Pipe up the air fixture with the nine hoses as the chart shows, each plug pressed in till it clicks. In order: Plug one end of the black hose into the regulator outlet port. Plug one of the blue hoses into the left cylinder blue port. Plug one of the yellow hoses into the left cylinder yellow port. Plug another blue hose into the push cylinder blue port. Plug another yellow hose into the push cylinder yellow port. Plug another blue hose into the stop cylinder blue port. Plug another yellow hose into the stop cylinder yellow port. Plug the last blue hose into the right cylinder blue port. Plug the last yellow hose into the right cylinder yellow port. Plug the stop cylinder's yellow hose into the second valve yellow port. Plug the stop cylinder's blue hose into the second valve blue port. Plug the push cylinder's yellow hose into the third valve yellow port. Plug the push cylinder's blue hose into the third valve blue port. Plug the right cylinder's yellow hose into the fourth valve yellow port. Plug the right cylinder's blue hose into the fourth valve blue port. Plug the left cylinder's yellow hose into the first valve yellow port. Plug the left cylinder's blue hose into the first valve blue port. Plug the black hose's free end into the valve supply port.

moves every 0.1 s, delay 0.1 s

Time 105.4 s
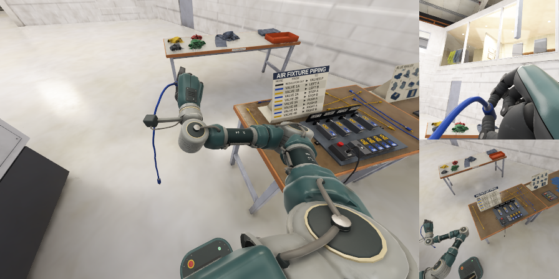C551 R472560358459533585527416546002t516534607i519559608m506543566r490540560l480537557e564586320 E477550

hold
hold
hold
hold
B499499500
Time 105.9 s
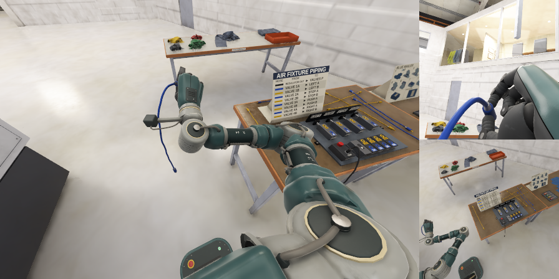C551 R472560358459533585527416546002t516534607i519559608m506543566r490540560l480537557e564586320 E477550

B497495502
R500500498 B492489506
B487482510
B482476512
B478470515
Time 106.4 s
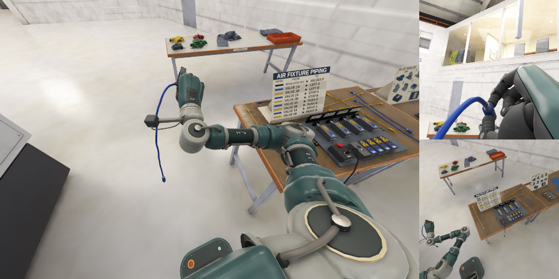C551 R473560358459533585527416546002t516534607i519559608m506543566r490540560l480537557e565586320 E477550

R500499498 B474464518
B471459521
B468456522
B466453524
B465450525
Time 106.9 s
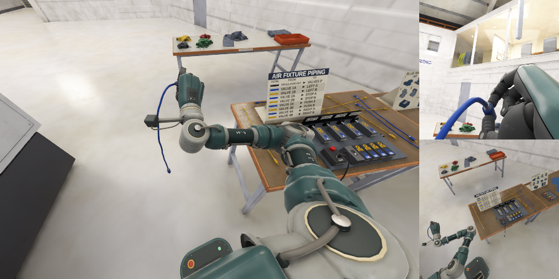C551 R472560358459533585527416546002t516534607i519559608m506543566r490540560l480537557e563586320 E477550

B464448526
B463447527
B463447527
B463448526
B464450525
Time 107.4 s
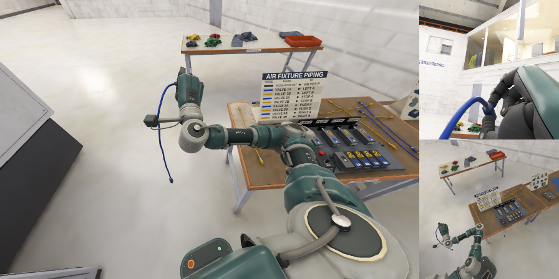C551 R472560358459533585527416546002t516534607i519559608m506543566r490540560l480537557e562586321 E477550

B466453524
B469456523
B472460520
B475465518
B479470515
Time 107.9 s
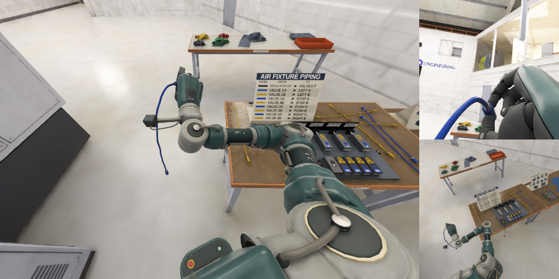C551 R471560359459533585527416546002t516534607i519559608m506543566r490540560l480537557e562586321 E477550

B483476512
B487482509
B491489506
hold
B499498500
